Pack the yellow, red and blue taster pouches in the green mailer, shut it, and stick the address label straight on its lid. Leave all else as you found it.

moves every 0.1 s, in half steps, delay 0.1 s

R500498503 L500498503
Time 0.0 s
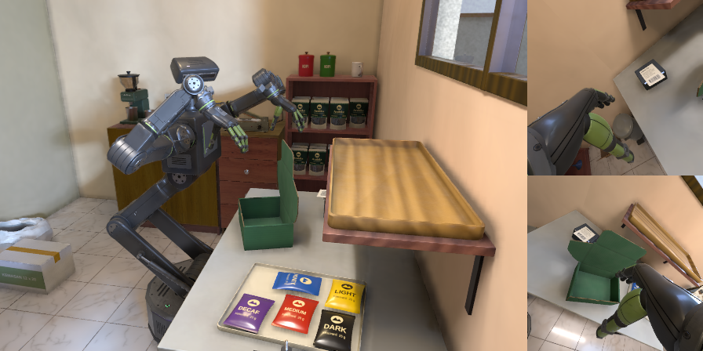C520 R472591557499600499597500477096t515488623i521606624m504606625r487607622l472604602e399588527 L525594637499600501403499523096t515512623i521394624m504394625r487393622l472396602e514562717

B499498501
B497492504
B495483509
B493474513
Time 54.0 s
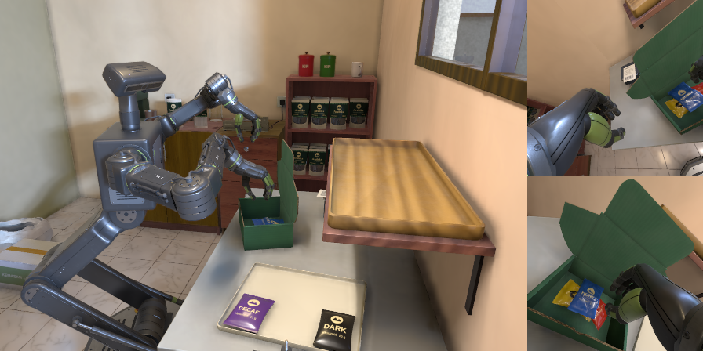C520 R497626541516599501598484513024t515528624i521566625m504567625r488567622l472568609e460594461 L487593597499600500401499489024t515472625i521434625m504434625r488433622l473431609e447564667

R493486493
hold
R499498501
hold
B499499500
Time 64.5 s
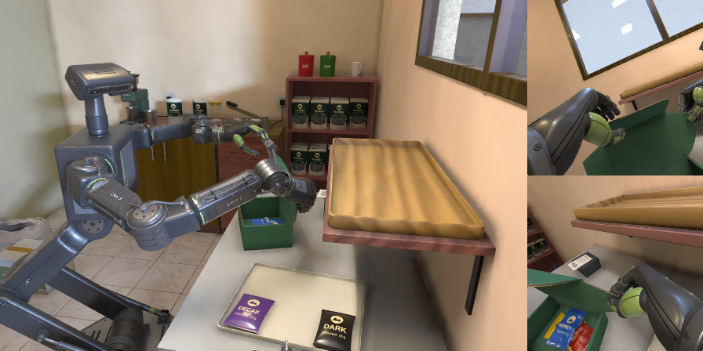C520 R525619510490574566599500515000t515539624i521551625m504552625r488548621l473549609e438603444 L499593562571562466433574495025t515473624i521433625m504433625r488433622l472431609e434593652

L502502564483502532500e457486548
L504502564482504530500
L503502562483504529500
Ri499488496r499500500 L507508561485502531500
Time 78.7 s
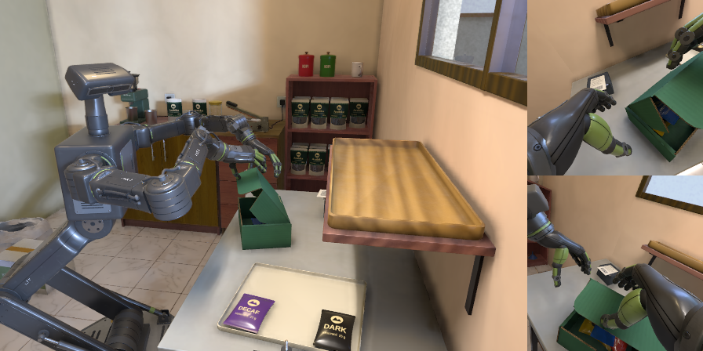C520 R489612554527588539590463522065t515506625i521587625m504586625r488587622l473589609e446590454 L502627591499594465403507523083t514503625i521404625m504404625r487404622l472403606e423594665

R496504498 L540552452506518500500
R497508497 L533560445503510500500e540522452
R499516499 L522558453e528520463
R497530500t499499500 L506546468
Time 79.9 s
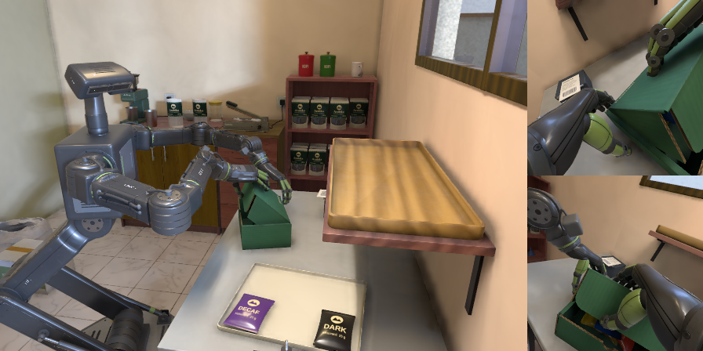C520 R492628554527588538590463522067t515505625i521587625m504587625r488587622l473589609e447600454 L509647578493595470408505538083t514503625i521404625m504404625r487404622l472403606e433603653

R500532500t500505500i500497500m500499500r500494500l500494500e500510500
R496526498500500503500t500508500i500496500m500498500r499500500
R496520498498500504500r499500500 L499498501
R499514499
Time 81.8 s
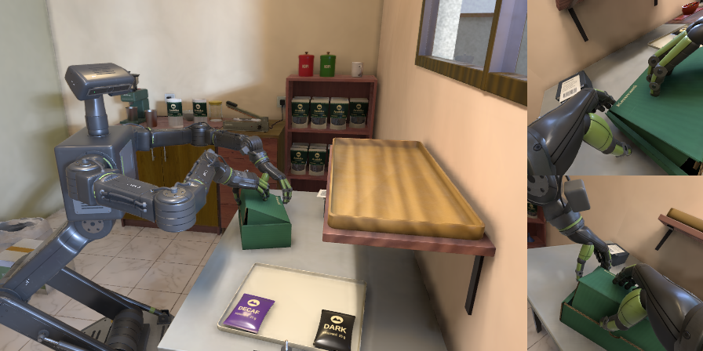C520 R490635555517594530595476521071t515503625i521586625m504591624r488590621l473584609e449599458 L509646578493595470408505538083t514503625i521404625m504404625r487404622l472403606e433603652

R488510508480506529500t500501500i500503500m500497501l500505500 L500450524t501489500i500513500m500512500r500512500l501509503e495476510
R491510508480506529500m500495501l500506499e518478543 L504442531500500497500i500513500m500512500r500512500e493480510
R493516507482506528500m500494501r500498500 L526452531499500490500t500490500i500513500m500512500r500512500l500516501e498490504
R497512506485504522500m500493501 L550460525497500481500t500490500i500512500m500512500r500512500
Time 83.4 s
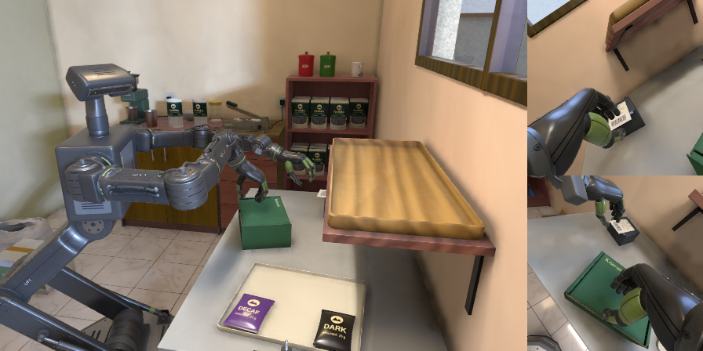C520 R490632551486599509597511524036t515519625i521571626m504568626r487571622l473574609e453591466 L540634591544586473419551529025t515473624i521433625m504433625r487432622l473430609e434606650

R538498435506468503500t500511500i500494500m500497500r500494500l500495500 L520516504502490476500
R538494435506468503500t500503499i499498499m500498499l500496500 L520510504502490479500m500499500
R538494435506468503500t500506498i499496499m500497499 L514508506502492485500
R535496438506470503500t500502500i500499500m500499500 L508504503502496490500
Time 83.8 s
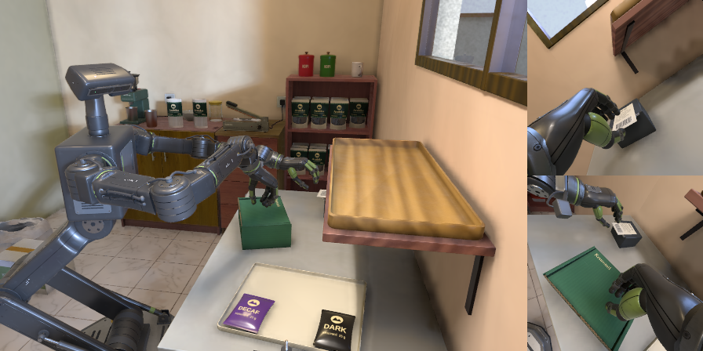C520 R498632537481598509588513545016t515531625i521561625m504561626r487562622l472564609e448593456 L546637592560577478427563524026t515474624i521432625m504433625r487432622l473430609e434617647

R527498453504476502500m500501500 L503500503500498494500
R518496470501484501500m500501500
R506498486501492501500
hold
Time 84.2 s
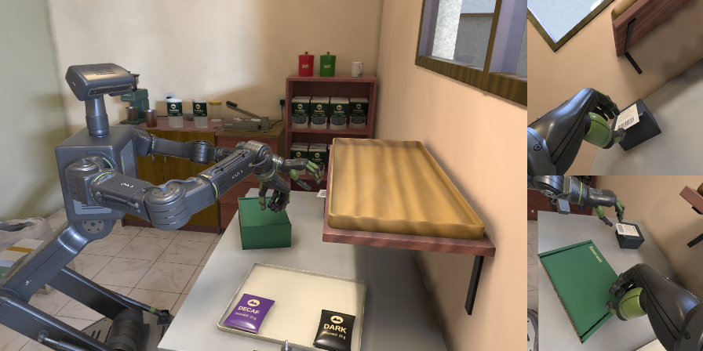C520 R504631527477597508578514561013t515533625i521560625m504560625r487561622l472563609e446596453 L547638593564574480429567523026t515474624i521432625m504432625r487432622l473430609e433621645

R497498500
hold
L497500500
L500506500499500496500
L504512502496500490500
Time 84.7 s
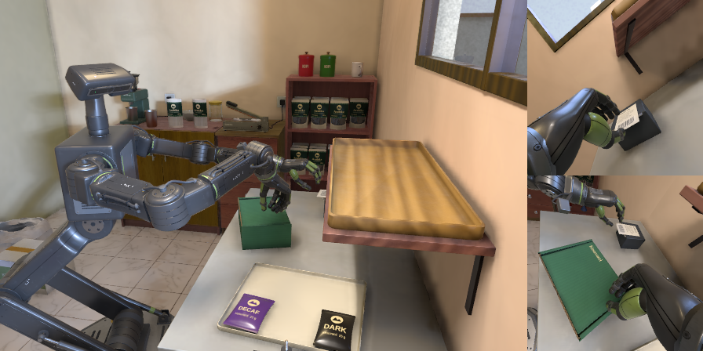C520 R504631526476597509578513562013t515533625i521560625m504560625r487561622l472563609e446596452 L547638592564574480429567523026t515474624i521432625m504432625r487432622l473430609e433621645

L510524502494502481500
L515532502492502477500
L520530498495500483500
L523518495498500489500t500496500i500504500m500505500r500505500l500505500
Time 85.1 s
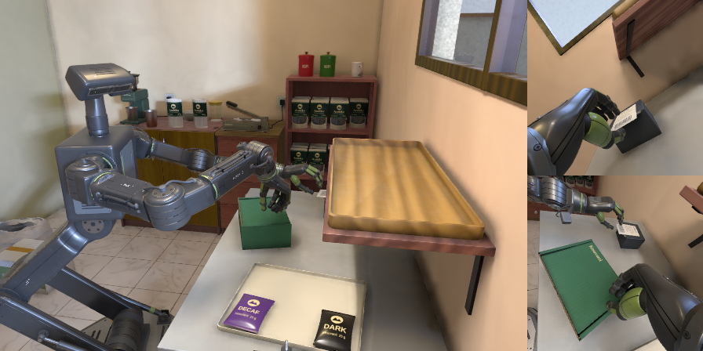C520 R504631526476597509578513562013t515533625i521560625m504560625r487561622l472563609e446596452 L550642592571566476438575521026t515474624i521432625m504432625r487432622l473430609e432631640

L519506494
L510502496t500496500i500504500m500505500r500505500l500505500
L504498499t500496500i500504500m500505500r500505500l500505500
Li500504500m500505500r500505500l500505500
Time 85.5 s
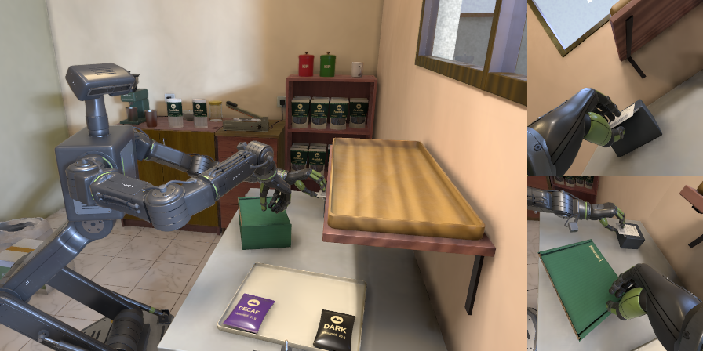C520 R504631526476597509578513562013t515533625i521560625m504560625r487561622l472563609e446596453 L554645591575562475441579520019t515470624i521436625m504437625r487437622l473435609e434633634

Lt500496500i500504500m500505500r500505500l500505500
Lt500496500i500504500m500505500r500505500l500505500
Lt500496500i500504500m500505500r500505500l500505500
Lt499496500i500505500m500506500r500505500l500505500
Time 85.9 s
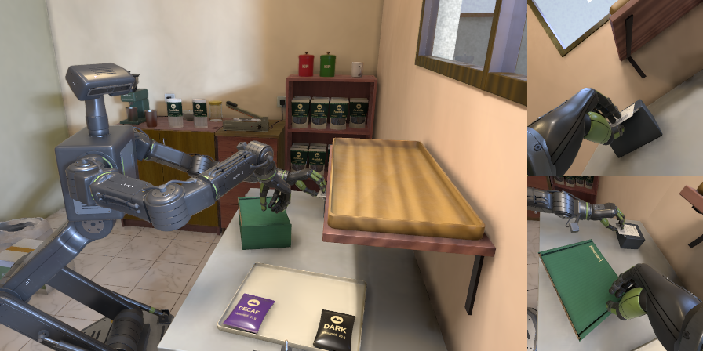C520 R504631526476597509578513562013t515533625i521560625m504560625r487561622l472563609e446596452 L555645591575562475441579520009t516466624i521441625m504443626r487443622l473441609e434633633

Lt499495500i500505500m500501499r500504500l500505500
Lt500494500i500505500
Lt500497499i500501500m500503499r500504500l500504500
Lt501491497i500503498m500505499r500502499
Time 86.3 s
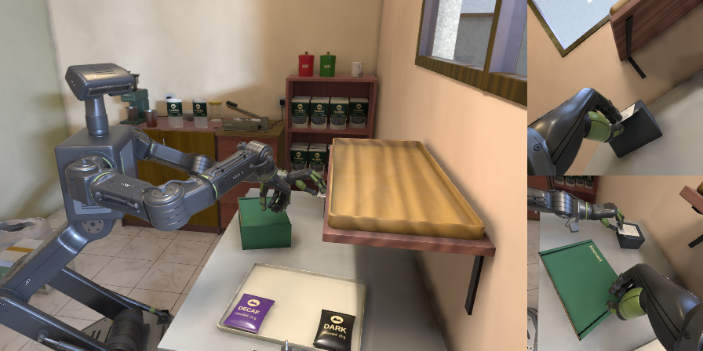C520 R504631526477597509578513562013t515533625i521560625m504560625r487561622l472563609e446596453 L554645591575562475442579520004t515464625i521446626m504445626r487448622l473447609e434633634

Lt501485494i499507497m500506498r501503499
Lt501486495i499505498r501503499
L499502501t501489496r501503499
L499500501i500505498m501506498
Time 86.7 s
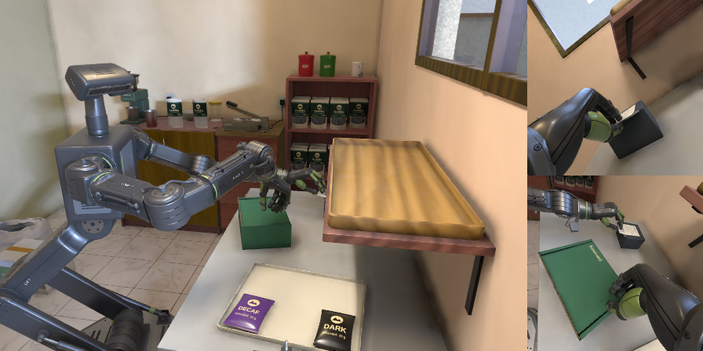C520 R504631526476597509578513562013t515533625i521560625m504560625r487561622l472563609e446596453 L554645591575561475442579520000t515461624i521447625m504446626r487449622l473450609e434633634

L501494501t501489496i500506497m501506497r500504498
L503482500t501488496m501506497
L504470499t501487495i500506497
L504460499t501486495i500506498m500505498
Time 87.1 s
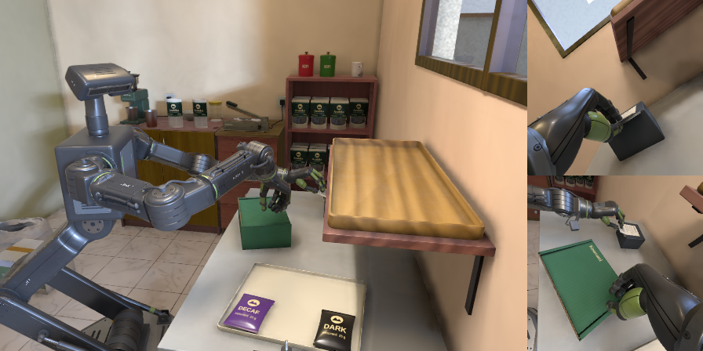C520 R504631526476597509578513562013t515533625i521560625m504560625r487561622l472563609e446596453 L555643591575562475442579520000t515460624i521448624m504448625r487450622l473450609e434632634

L503452497i499507497
L507442496t501488496i499508497m500505498
L507434496t501489496
L502432493500498500500
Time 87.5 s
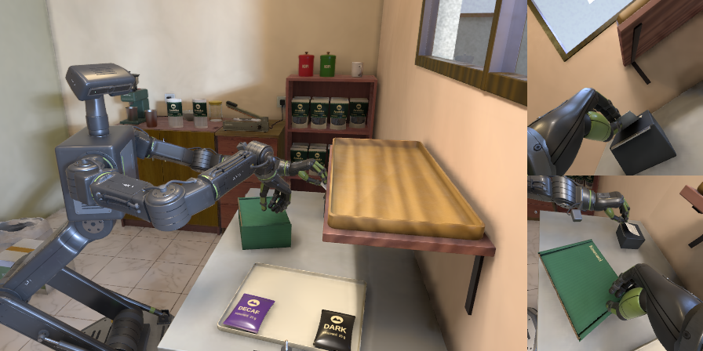C520 R504631526476597509578513562013t515533625i521560625m504560625r487561622l472563609e446596452 L557634590575562475442579520000t515458623i521447624m504448625r487453620l473450609e437625635

L489436483499496499500
L456458461500490497500e489534497
L424480445500484497500
L408492441499482496500
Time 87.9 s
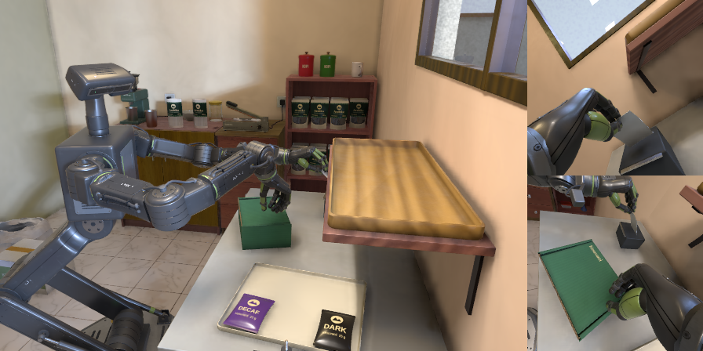C520 R505631526476597509578513562013t515533625i521560625m504560625r487561622l472563609e446596452 L554622586576561478441579518000t515458623i521447625m504448625r487453620l473450609e437623636

L408496441499480493500
L408498438500480494500
L408498438499480496500e477558451
L408498438499480496500
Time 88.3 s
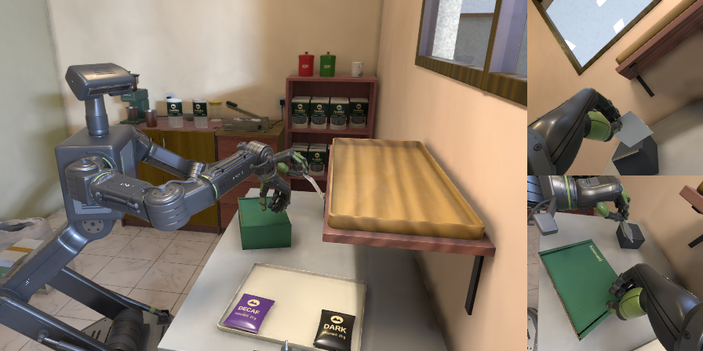C520 R504631526476597509578513561013t515533625i521560625m504560625r487561622l472563609e446596452 L534621573580558489442581509000t515458623i521447625m504448625r487453620l473450609e430641629

L408500438499482496500
L406500437499482496500
L409498437502482496500e480534431
L415498440502482496500t501490496m500506497e484524433
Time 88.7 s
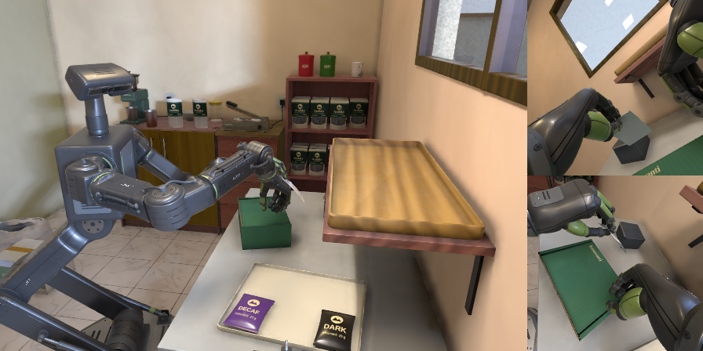C520 R504631526476597509578513562013t515533625i521560625m504560625r487561622l472563609e446596453 L515620561583555500445583500000t515458623i521447625m504448625r487453620l473450609e425652617

L423500446500484497500e492510444
L441500459499488499500e507496469
L463498474e515486489
L485500489501496499500e511488498
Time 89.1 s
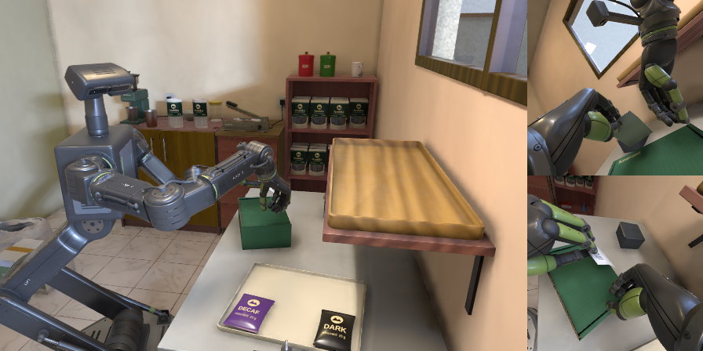C520 R504631526476597509578513562013t515533625i521560625m504560625r487561622l472563609e446596453 L499620550584553509447585494000t515459623i521448625m504448625r487453620l473450609e423654606

hold
L497500500
hold
hold
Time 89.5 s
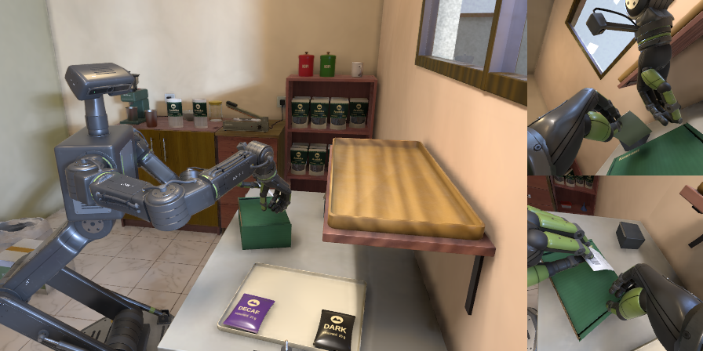C520 R504631526476597509578513562013t515533625i521560625m504560625r487561622l472563609e446596453 L497620548584553511448585493000t515459623i521448625m504448625r487453620l473450609e424653606

hold
L497498500501504501500
L499500499506508503500
R498498510499500499500 L497510497510510502500
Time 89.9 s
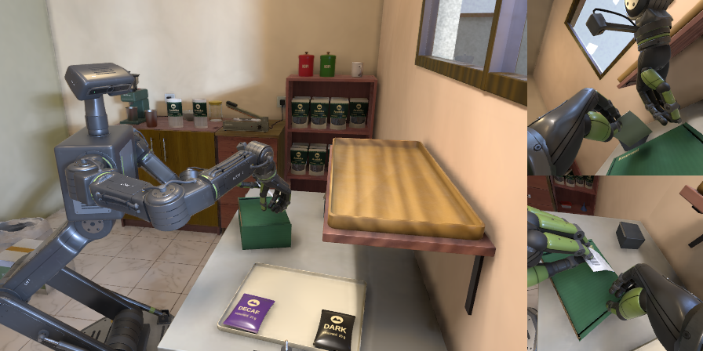C520 R504631526476597509578513562013t515533625i521560625m504560625r487561622l472563609e446596453 L497620548584553510447585494000t515459623i521448625m504448625r487453620l473450609e424653606

R499500520499498499500 L494522497508510500500
R498502537499496499500 L489532497506506500500
R498504551497496500500 L483538499
R498504559496494498500 L477540499
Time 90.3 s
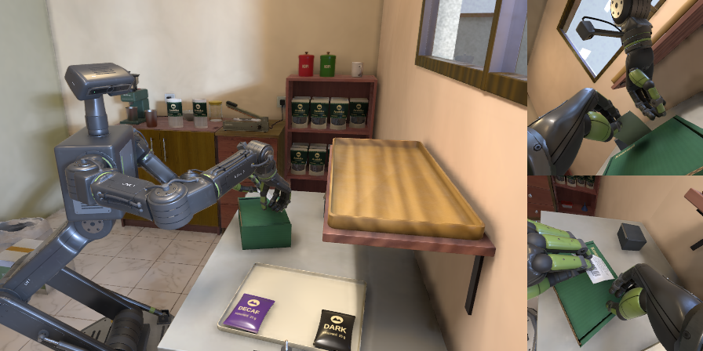C520 R505632530477597508577513563013t515533625i521560625m504560625r487561622l472563609e448596455 L496624547584553508446584503000t515459623i521448625m504448625r487453620l473450609e423654610

R497504562497494497500 L475538499e481516509
R497508562497494497500 L475536499
R499514555497496497500e515498537 L477530499
R497522535499496499500 L485522498
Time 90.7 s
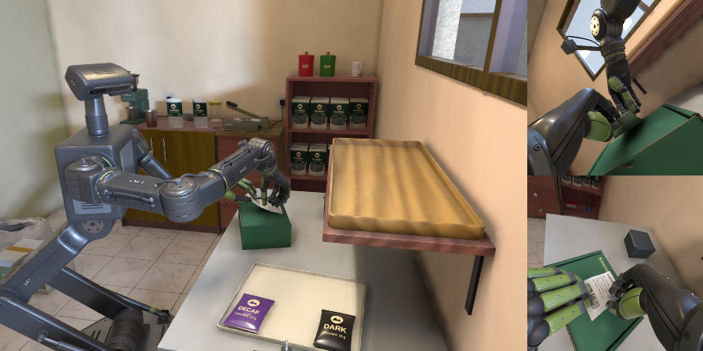C520 R505634542478597504574514565013t515533625i521560625m504560625r487561622l472563609e453596465 L491633547584553508446584503000t515459623i521448625m504448625r487453620l473450609e418658612

R498524513 L490514498t501490497i499509496
R499528501 L494506500
R499524501
R499518501
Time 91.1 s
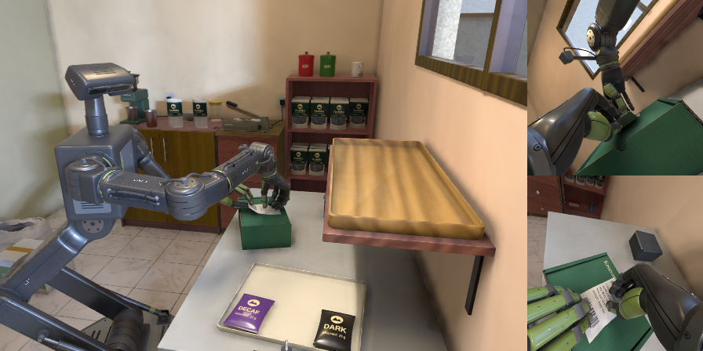C520 R505639547478598503573514567013t515533625i521560625m504560625r487561622l472563609e454598468 L489637546584553508446584503000t515459623i520448624m504449625r487453620l473450609e416660612

R497514500r500501500
Rm500502501 Li500510496m501507496l500501500
Rm500503502r500503501
Rr500504502
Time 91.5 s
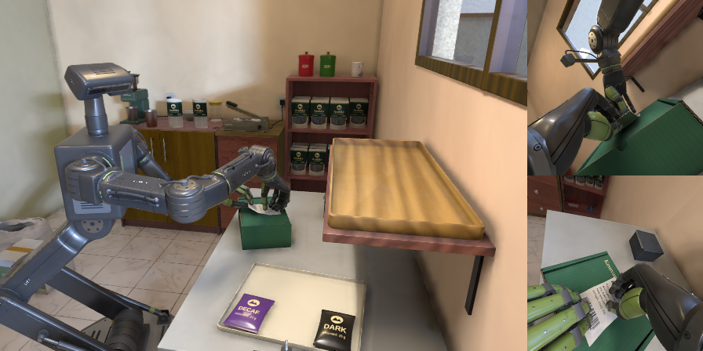C520 R505640547480598504573513567012t515533625i521560625m504558624r488559620l472563609e454598467 L489637546584553508446584503000t515459624i520448624m504449625r487453620l473450609e416660612

Rm500504503
Rr499505502 Lt500492497i500507497m500505498
Rm499505503 L499496501t500497499i500502499m500502499
Rr499506503 Lt500501500i500499500m500499500r500499500l500499500
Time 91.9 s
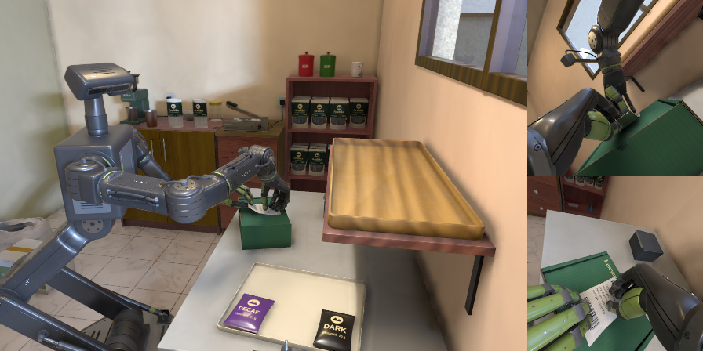C520 R505640547480598504573513567012t515533625i521560625m504558624r488559620l472563609e454598467 L489637546584553508446584503000t515459624i521448624m504449625r487453620l473451609e416660612

Rm499506503 L499496501t500503500i500497500m500496500r500496500l500496500
Lt500505500i500495500m500495500r500494500l499495500
Rm500506503r500507503 Lt500511500i500490500m500489500r500486501l499485501
Rm500507503 Lt500511500i500492501l500490500
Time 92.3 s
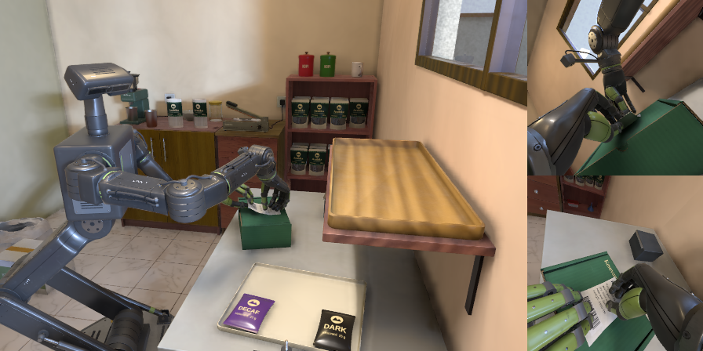C520 R505640547480598504573513567012t515533625i521560625m504559624r487559621l472563609e454598467 L489636546584553508446584503002t515462624i521445624m504446625r487449620l473447609e416660612

L499496501t499510500r500491501l500493499
Rm500507504r499508503 Lt499506500i500498501l501496499
L496494501i500499500r500498500l500496500
R497514500m499508504
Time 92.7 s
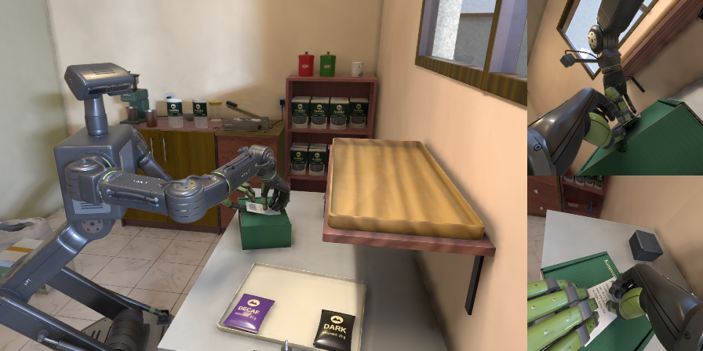C520 R505640547480598504573513567012t515533625i521560625m504559625r488559621l472563609e454598467 L489636546584553508446584503022t516474624i521437625m504437625r487437621l472436609e416660612

Lt498500500
R497514500r499509502 L496496501t498499500
Rm499509504 L493496501t498498500
L487496501t498498500
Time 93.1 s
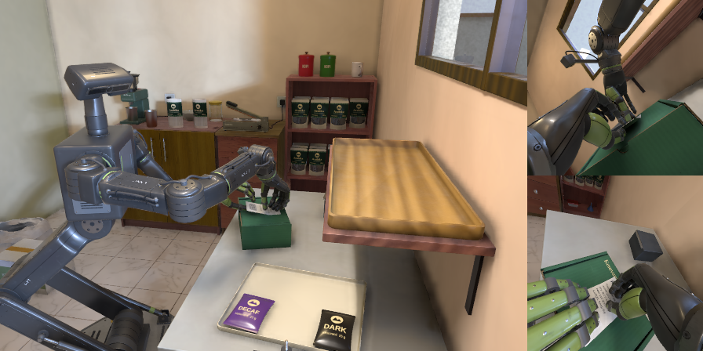C520 R505640547480598504573513567012t515533625i521560625m504559625r488560621l472563609e454598467 L489636546584553508447584503023t515475624i521436625m504437625r487436621l472434609e416660612

Rr499508503 L476496498t498498500
Rm499510504 L466494499t498505499i500494500m500493500r500494500l500494500
L456490502498502504500t498506499
R497510497m500512504r499509503 L456486514498502507500t498507499i500495500m500495500r500495500
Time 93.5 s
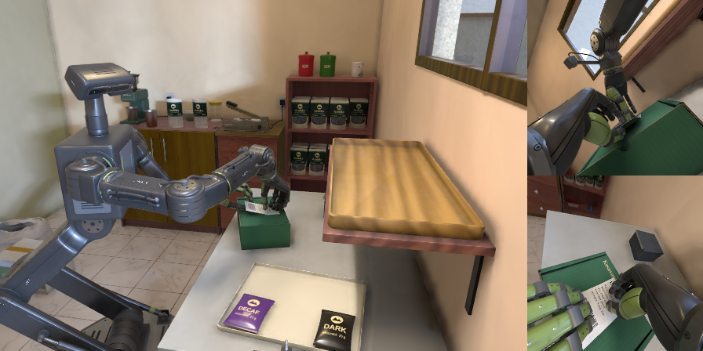C520 R505640547479598504573513567012t515533625i521560625m504558625r488560621l472563609e454598467 L486636546584553509447584503023t515473625i521435625m504435625r487435621l472432609e415661612

R497494497 L464478538496504517500t499503500e496500522
R499478499 L482474563495506527500t501499500e505492538
R493470501r500502501 L488470576495508529500e507488543
R482470501m500496499r501495498 L486470576495508529500t501498500e508486541
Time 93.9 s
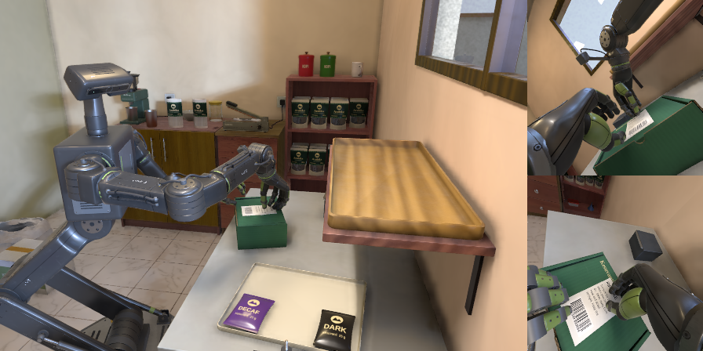C520 R505638547479598503573514567017t515533625i521560625m504569628r487568624l472563609e454597468 L479632553578563505437578503033t514478624i521430625m504430625r487430621l473428609e414661616

R463480496m500492497r501493498 L483470573495506529500e511482536
R451492494m500492497r500494498 L483472567495506527500e513480532
R462512494r500497499 L488480549496506520500
R480526499 L492488532499504514500
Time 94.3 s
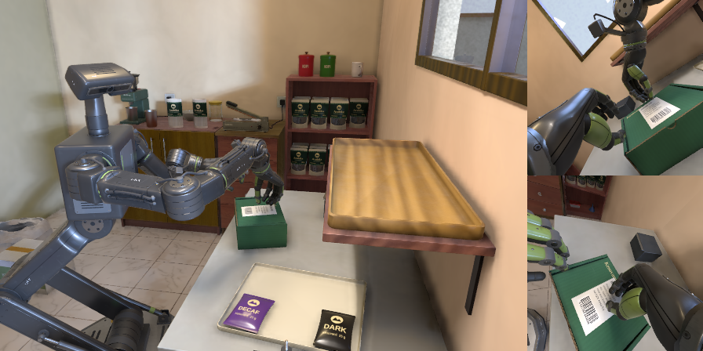C520 R499634546479598503573514567014t515533625i521560625m504563626r488562622l472563609e452595464 L476627569562578498422562503031t515477624i521430625m504430625r487430621l473428609e416657624

R494534500 L498494515
R497534500
R497520500 L499498501
R496510498
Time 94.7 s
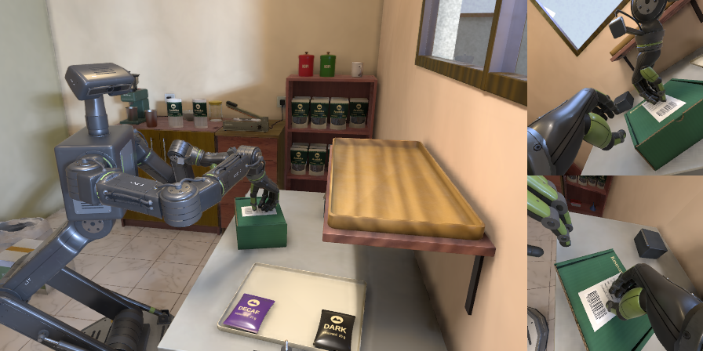C520 R496640546479598504573513567012t515533625i521560625m504559624r488560621l472563609e451599462 L475626573557582497418557505031t515477624i521430625m504430625r487430621l473428609e417656626

R494492500
R494474500m500502502r500502501
R489464500r500501501e500480497
R479468498e496478493
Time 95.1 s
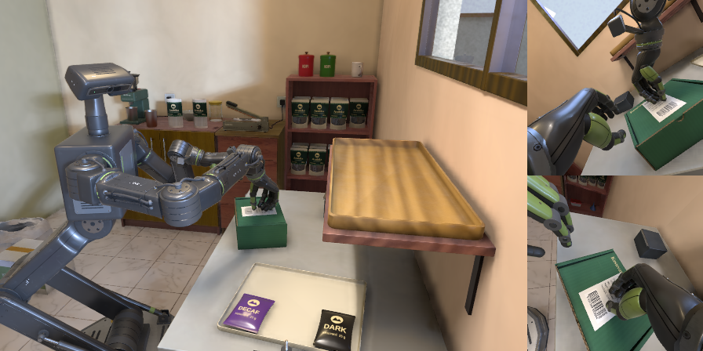C520 R496639546479598503573514567013t515533625i521560625m504561625r488561621l472563609e451598462 L475626573557582497418557505031t515477624i521430625m504430625r487430621l473428609e417656626

R463482496m500499499
R452496495 L497498500
R461510496
R479524498
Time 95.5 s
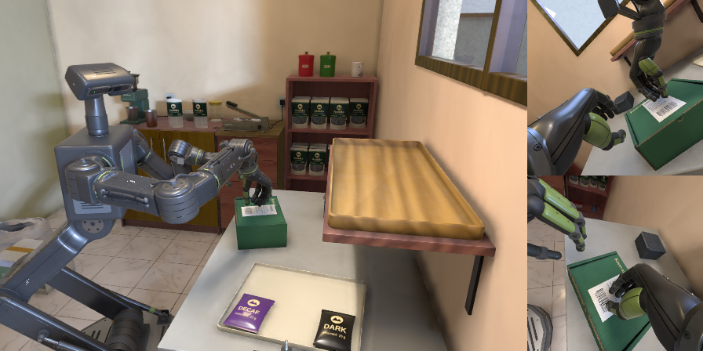C520 R489635545479598504573514567013t515533625i521560625m504560625r488562622l472563609e450595459 L475625573557582497418557505031t515477624i521430625m504430625r487430621l473428609e418656626

R492534500
R499534501
R499522501
hold
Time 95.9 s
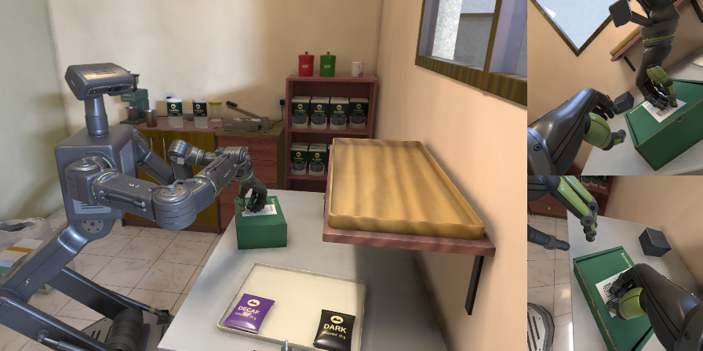C520 R487640545479598504573513567012t515533625i521560625m504559624r488560621l472563609e449598457 L475625573557582497418557505031t515477624i521430625m504430625r487430621l473428609e418656626

Rm500502502
Rm500503502
R496506498r499503502
R494490497m500504502r499504502
R496472498t500495500i500506500m500510502r499508501l500506500
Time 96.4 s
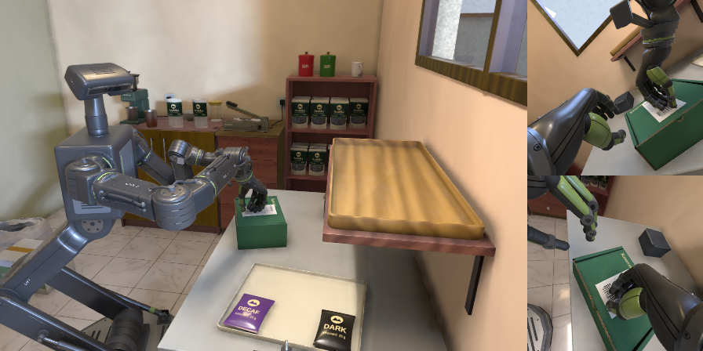C520 R487640545479598504573513567012t515533625i521560625m504559625r488560621l472563609e449598457 L475625573557582497418557505031t515477624i521430625m504430625r487430621l473428609e417656626

R497464500t500486499i500515500m500517500r500513500l500511500
R496466498m500513499r501510499l500511500
R499460487501506499500t500491500m500507499r501509500l500509500
R503450468503512497500t500496500r500504500
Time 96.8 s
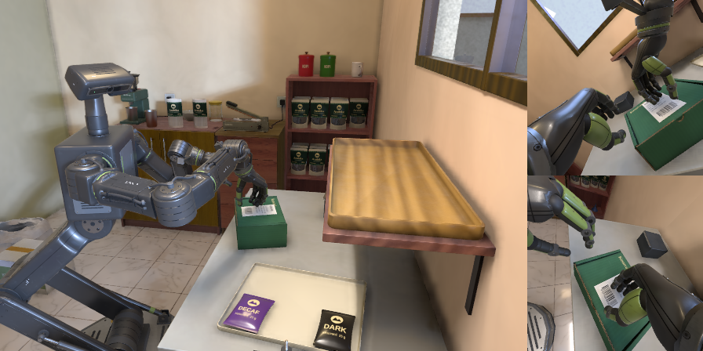C520 R487634544479598504574513566039t515521624i521574625m504575625r488573622l472574610e449596457 L475625573557582497418557505031t515477624i521430625m504430625r487430621l473428609e418656626

R507454442506520495500e467480449
R509466424509524492500
R511472414510528491500
R509474418509528492500
